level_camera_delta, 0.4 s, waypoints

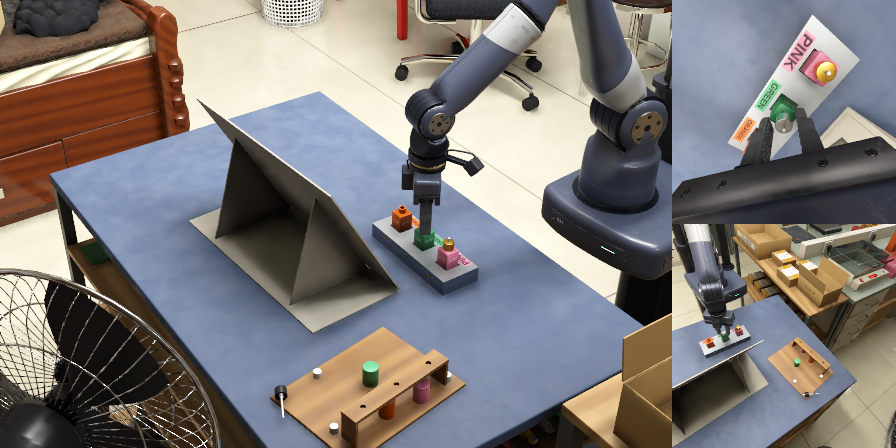R 154 1066 1533, 1 100 0, -8 0 -100, 31. Base. Camera 1150, 0 57 82, 100 1 0

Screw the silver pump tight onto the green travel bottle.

R500500500500500500469 B500500500
